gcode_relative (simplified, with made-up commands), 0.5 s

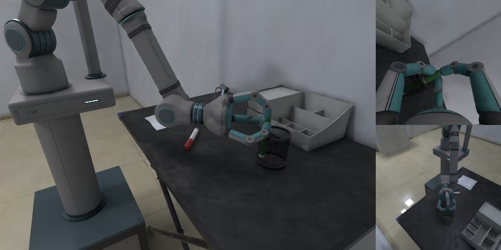R 632 523 872, 70 71 -2, 63 -61 47, 15, tips 0 -19 160, 13 7 159, -16 9 160. Camera 1011 77 1129, -80 42 -43, 48 88 -4

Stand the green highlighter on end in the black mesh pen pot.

G91 G1 X-0.3 Y0.2 Z-2.9 A0.0 B0.0 C0.0 S13.9
M100 (thumb) 0.0 -3.0 2.0
M100 (index) 1.0 1.0 1.0
M100 (middle) -2.5 3.2 2.2
